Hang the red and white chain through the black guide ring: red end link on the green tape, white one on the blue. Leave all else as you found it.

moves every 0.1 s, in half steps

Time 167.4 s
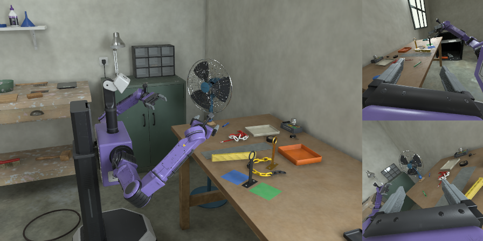C520 R530627603532507595587537468094e453676525 L465638721564507423427537442094e362683777

hold
R500496500 L500498500
R500490500e500490500 L500490500e500490500
R500478500e500478500 L500478500e500478500
R500466500e500466500 L500466500e500464500
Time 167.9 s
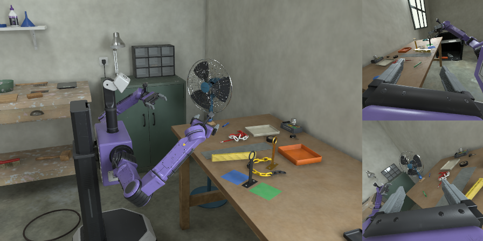C520 R531626603532507595587537468094e453675525 L465637721564507423427536442094e362682777

R500454500e500456500 L500454500e500456500
R500442500e502446500 L500442500e502446500
R500430500e504436500 L500430500e504436502
R500432500e502434500 L500432500e504436502
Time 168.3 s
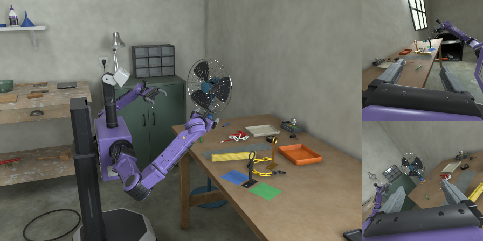C520 R531617603532507595587537468094e453666525 L465628721564507423427537442094e363673778

R500436500e500438500 L500436500e502438500
R500440500e500440500 L500438500e500440500
R500440500e500440500 L500440500e498440500
R498440500e500440500 L498440500e498440500
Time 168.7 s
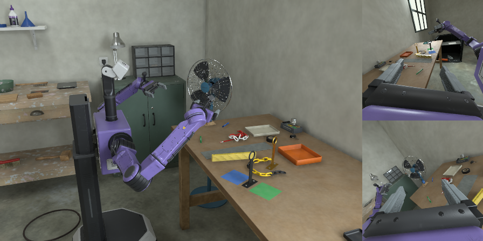C520 R531607603532507595587537468094e454656525 L465618721564507423427537442094e363663778

R500440500e500440500 L498442500e500442500
R500444500e500444500 L500444500e500444500
R500448500e500446500 L500446500e500446500
R500446500e500446500 L500446500e500446500
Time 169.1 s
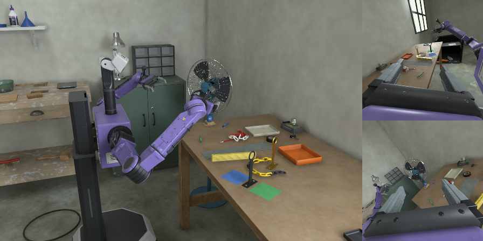C520 R531597603532507595587537468094e454647525 L465608721564507423427537442094e363654778

R500448500e500448500 L500448500e500448500
R500448500e500448500 L500450500e500450500
R500448500e500450500 L500448500e500448500
R500450500e500450500 L500450500e500450500
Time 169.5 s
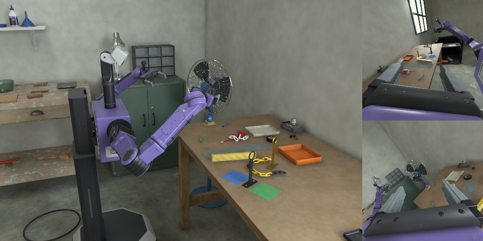C520 R531589603532507595587537468094e454638525 L465600721564507423427537442094e363645778

R500450500e500450500 L500450500e500450500
R500452500e498450500 L500452500e500452500
R500450500e498450500 L500450500e500450500
R500450500e500450500 L500450500e498450500
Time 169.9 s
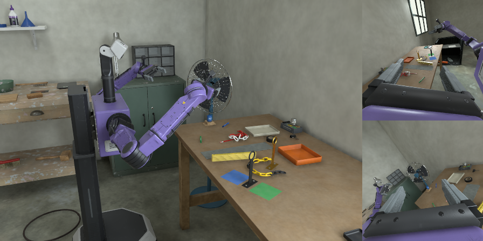C520 R531581603532507595587537468094e454630525 L465592721564507423427537442094e363637778

R498450500e500452500 L500450500e500450500
R500452500e500452500 L500452500e500452500
R500456500e498454500 L500456500e498454500
R500464500e496460498 L500464500e494460497
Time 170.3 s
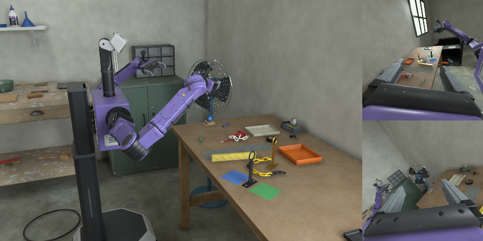C520 R530574603532507595587537468094e454622525 L465585721564507423427537442094e363629778

R500476500e496472498 L500476500e494470497
hold
hold
hold
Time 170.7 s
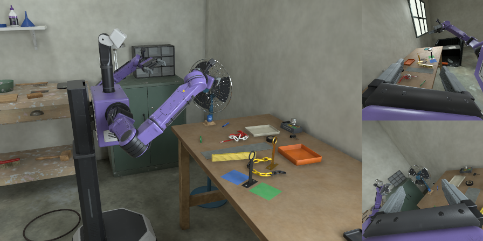C520 R530570603532507595587537468094e453619525 L465581721564507423427537442094e362625777

hold
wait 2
B500500496
B500500489
B500500479
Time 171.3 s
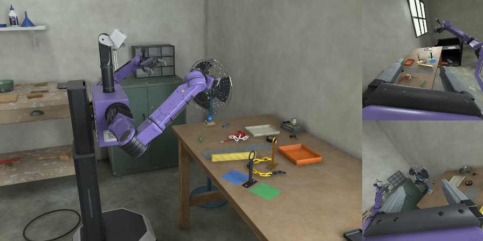C520 R530570601533507594587537467094e452619524 L466581720563507423426537443094e364625778

R498500498 B500500470
B500500462
B500500455
R498498498 L500500498 B500500447
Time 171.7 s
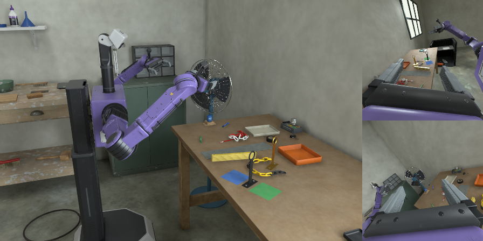C520 R525570589541507591584537459094e438619518 L472581714556507417421537450094e378625780

B500500440
B500500434
L500498498 B500500430
R500500498 B500500425
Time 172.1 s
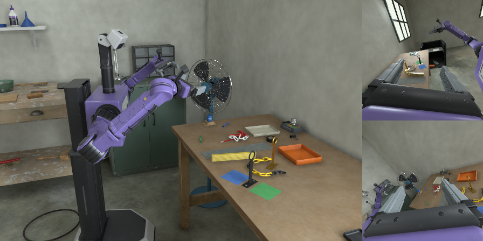C520 R510570562559507580573537443094e413619512 L484581695537507408413537467094e404625780

B500500421
B500500418
R498500500 B500500417
R498500500 B500500416
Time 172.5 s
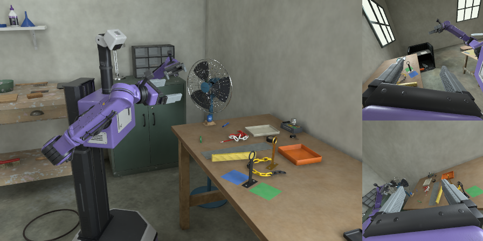C520 R487570536576507564558537427094e381619511 L493581671514507401408537489094e435625773

B500500416
B500500417
B500500419
L500500500 B500500422
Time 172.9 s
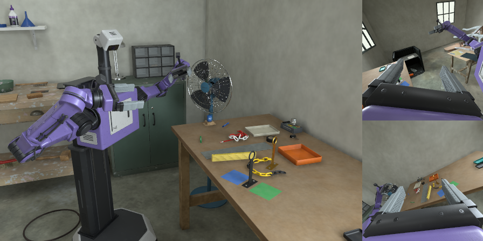C520 R457570516590507543538537415094e348619517 L497581646490507401408537512094e465625759

B500500426
B500500431
B500500436
B500500443
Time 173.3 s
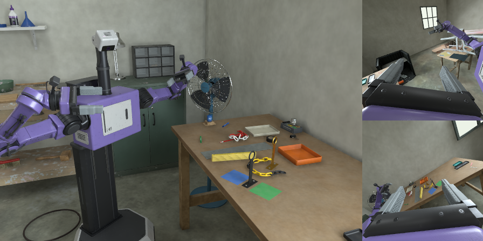C520 R429570505597507524520537409094e322619529 L494581624470507405412537531094e487625741

L500500502 B500500450
R502500500 B500500458
B500500465
R504500500 B500500474
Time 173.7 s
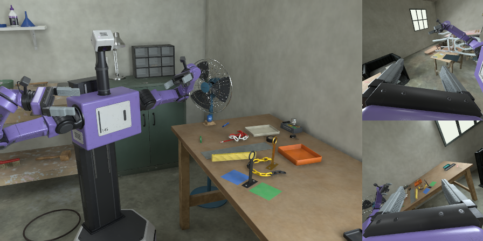C520 R410570501599507511508537407094e308619539 L490581611457507410417537542094e498625728

B500500483
R504498502 L502500502 B500500492
R504498502 B503500498
B510500500
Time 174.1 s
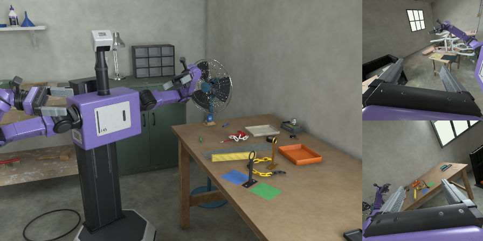C520 R406570501599507508505537407094e304619541 L489581608455507411418537545094e501625724

B519500501
B528500501
B537500501
B545500500
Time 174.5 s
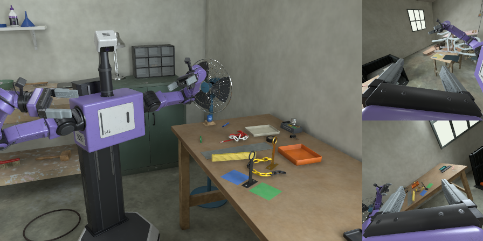C520 R413570493599507508505537407094e312619533 L497581600455507411418537544094e508625716

B552500500
B558500500
B563500500
B567500500
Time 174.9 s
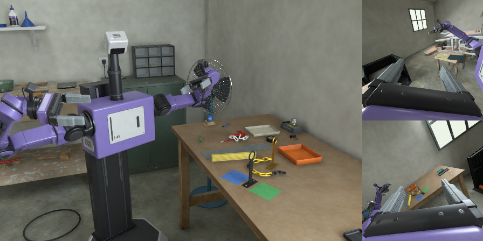C520 R430570475599507508505537407094e328619515 L513581581455507411418537545094e524625698

B570500501
B571500501
B571500500
B570500500
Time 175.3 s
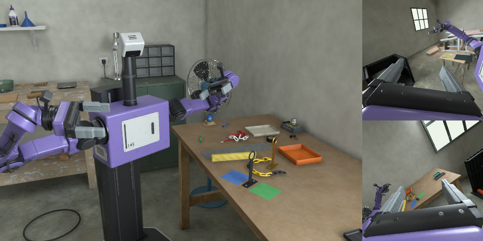C520 R447570455599507508505537407094e348619492 L531581562455507411418537544094e544625675

B568500500
B564500501
B559500500
B553500500
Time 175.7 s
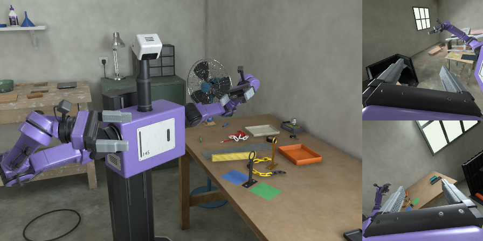C520 R469570431599507508505537407094e366619472 L552581538455507411418536545094e562625655

B546500500
B538500501
B530500500
B521500500
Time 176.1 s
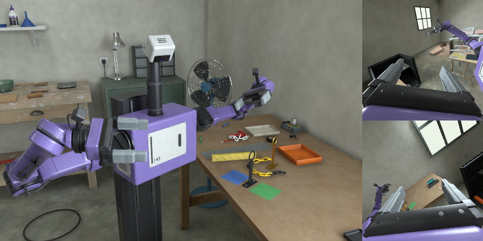C520 R480570418599507508505537407094e378619459 L563581525455507411418536544094e574625642

B512500500
R496498503 B504500502
B500500508
L498498504 B499500518
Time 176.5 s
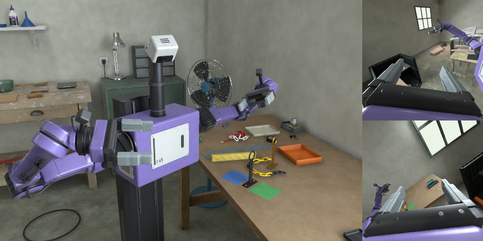C520 R483570417599507509506537407094e380619456 L565581524456507411418537544094e575625641

B500500529
R506502499 B500500539
L504500502 B500500548
B500500556
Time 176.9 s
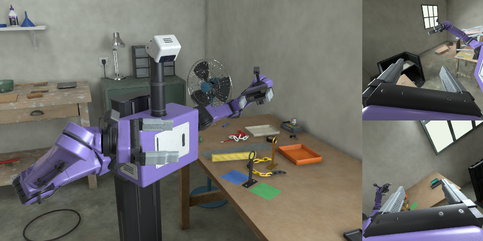C520 R499570419598507520516537408094e392619448 L568581535465507406414536535094e566625652

R502498504 B500500563
B500500570
B500500575
B500500578
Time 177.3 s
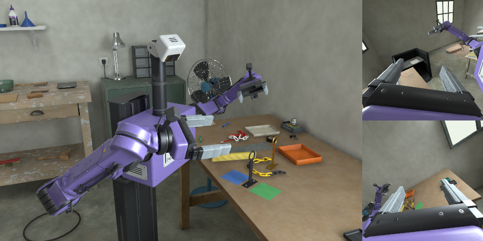C520 R523570427593507536531537412094e417618435 L571581554482507402409537519094e545625670

L500500502 B500500581
B500500582
B500500582
B500500581
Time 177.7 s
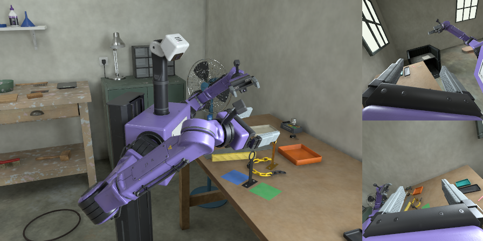C520 R557570447580507560554537424094e448618427 L570581582509507401407537494094e517626686

B500500579
B500500574
B500500568
B500500562
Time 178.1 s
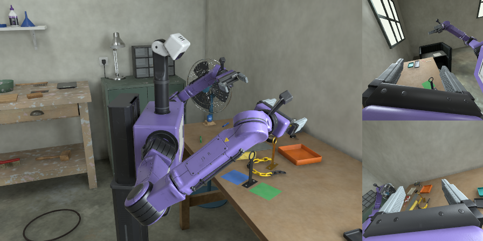C520 R580570470565507576569537438094e479618426 L563581604531507405411537474094e488626694

B500500555
L500500498 B500500546
R498500498 B500500537
B500500527
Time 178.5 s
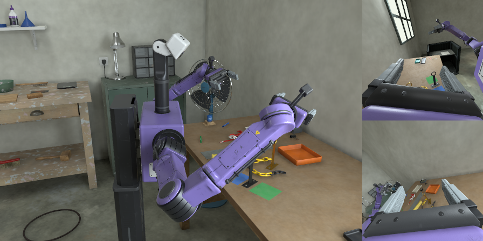C520 R591570487553507584577537448094e498618429 L555581618544507410415537461094e469626696

R498500496 B500500517
R498500496 L500500496
hold
hold
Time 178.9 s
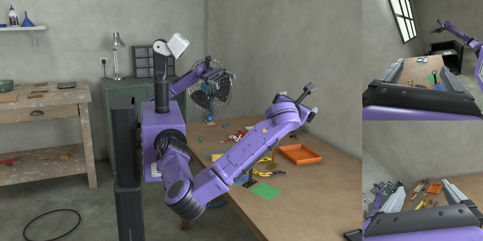C520 R593570490551507586579537450094e502619430 L554581620547507412417537459094e465625696

hold
hold
hold
L503506504507500495460
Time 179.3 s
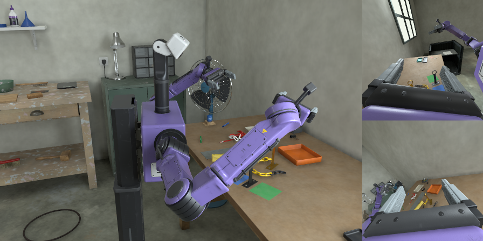C520 R593570490551507586579537450094e501619430 L554581620546507412416537459093e465625696

L509514509513500490460
L518526520524502481471
L525538529536504472500
L535554541551504460500
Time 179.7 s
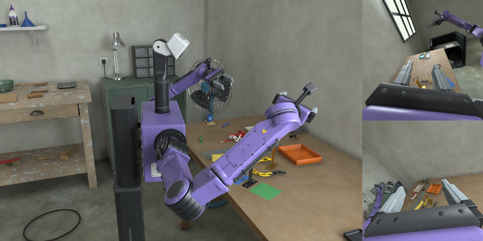C520 R593570490551507586579537450094e501619430 L557585623547514413421552466050e466625696

L544566550563504449500
L549576558573506442500
L553582565578510441500
L552584569581514443500
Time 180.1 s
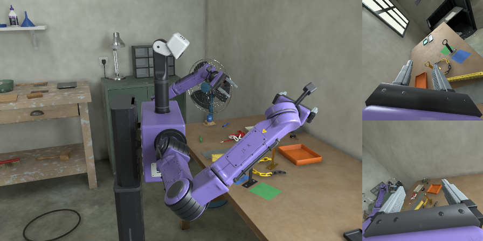C520 R593570490551507586579537450094e501619430 L565598632551532420442582496050e467624697

L552586571583520446500
L550588572585524448500
L548588574586530452500
L546588574586534456500
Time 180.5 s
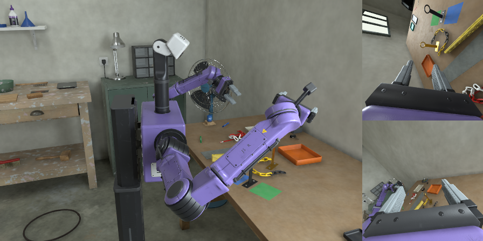C520 R593570490551507586579537450094e501619430 L572610643553550431467587537050e470621697

L543588576585538460500
L539588577585542464500
L537588579584546468500
L535586581584552474500
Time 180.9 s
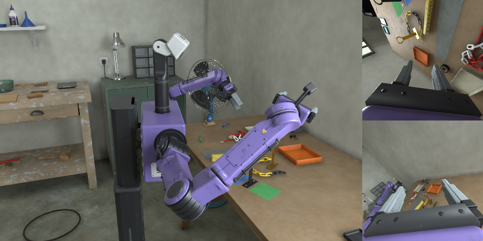C520 R593570490551507586579537450094e501619430 L579626657551569449502558582050e473619697

L533586580583556480500
L530584582583558484500
L528584582582560488500
L526582584579564493500
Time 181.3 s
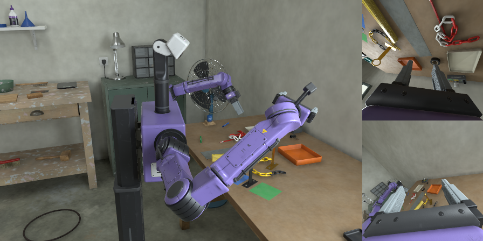C520 R593570490551507586579537450094e501619430 L584639668545582466532520593050e478615697

L524580581577568499500
L520578583574570505500
L518576583571572509500
L517572581569572512500
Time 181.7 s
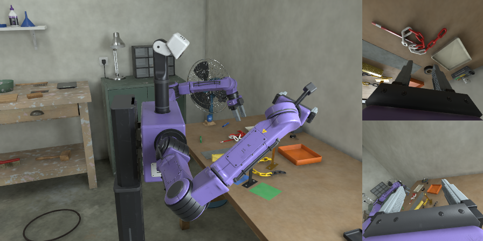C520 R593570490551507586579537450094e501619430 L588653684534594490569482570050e485611696

L515568576565570516500
L512558568556562517500
L511548558549552514500
L509534543537538510500
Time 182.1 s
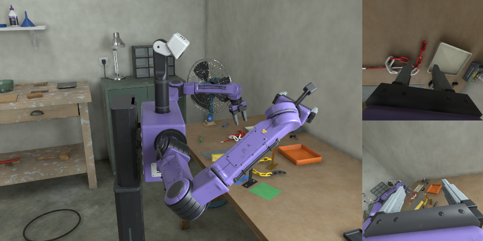C520 R593570490551507586579537450094e501619430 L590663695526596510590473534050e491608695

L507524529525526507500
L504514517514516504500
hold
hold
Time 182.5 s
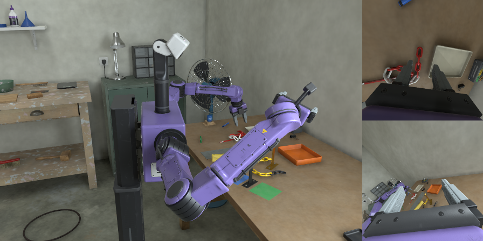C520 R593570490551507586579537450094e501619430 L591665698524596515593473523050e493608695

hold
hold
L500508500500498504484
L500516502499498508500
L502534504498498518500e533498490
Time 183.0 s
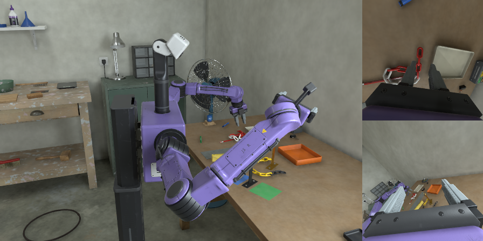C520 R593570490551507586579537450094e501619430 L591666698523596515594474524034e494608694

L501548506497498524500
L503558506497498528500
L502560504497498526500
L502554504498498520500
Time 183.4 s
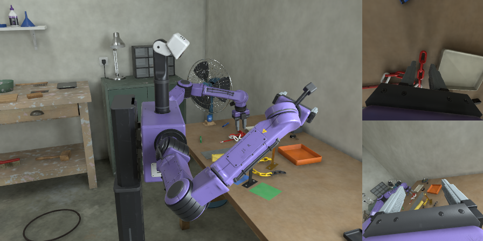C520 R593570490551507586579537450094e501619430 L591675699509599514596488525034e503607692

L500544502
L500530502501500506500
L500520502
hold
